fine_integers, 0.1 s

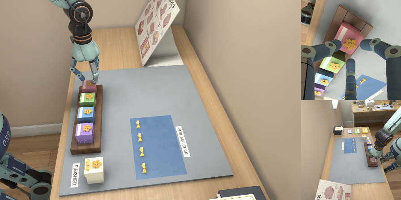R 382 124 108, 0 0 -100, 100 -7 0, 37, tips 0 -26 147, 23 13 146, -23 13 146. Base. Camera 442 -677 673, 15 74 -66, 98 -20 1
38211,12406,10804,-23018,-21379,-93,3689,0,-2647,14680,2306,1341,14638,-2276,1296,14642,0,0,0

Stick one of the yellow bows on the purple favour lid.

38209,12406,11504,-23011,-21380,-72,3749,0,-2644,14684,2311,1357,14633,-2287,1303,14637,8,2,0
